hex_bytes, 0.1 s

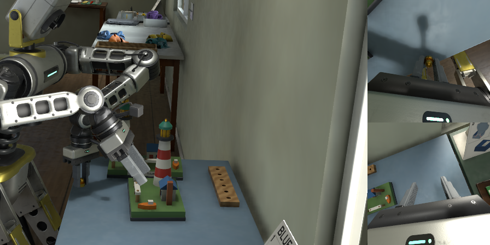R -65 477 1214, 62 79 -2, -4 0 -100, 60. L -279 685 1642, 0 100 0, -60 0 -80, 24. Base. Camera 728, 2 28 96, 100 -6 0

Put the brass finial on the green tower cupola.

80080080080080080075684C7B9723800804738FF6800800800
